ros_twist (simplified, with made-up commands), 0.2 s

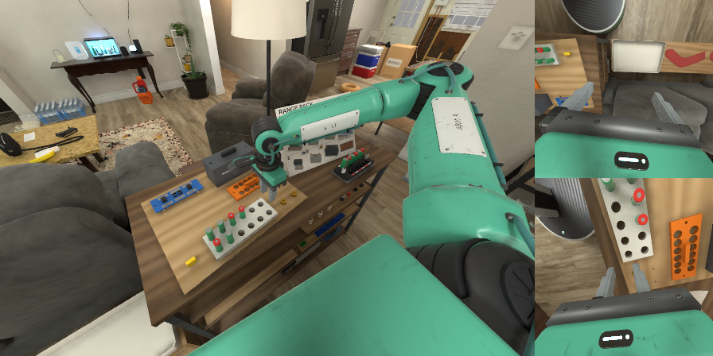R 455 -211 157, -1 -1 -100, 99 14 -1, 33. L 405 350 366, 0 0 -100, 0 100 0, 110. Base. Head -28 45. Camera 126 -38 598, 63 -33 -71, -46 -89 0

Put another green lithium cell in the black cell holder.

right_twist: {linear: {x: -0.043, y: 0.234, z: -0.032}, angular: {x: 0.00, y: 0.00, z: 0.00}}
right_gripper: {position: 0.033}
left_twist: {linear: {x: 0.000, y: 0.002, z: -0.001}, angular: {x: 0.00, y: 0.00, z: 0.00}}
left_gripper: {position: 0.110}
cmd_vel: {linear: {x: 0.000, y: 0.000}, angular: {z: 0.00}}
head: {pan: 0.00, tilt: 0.00}
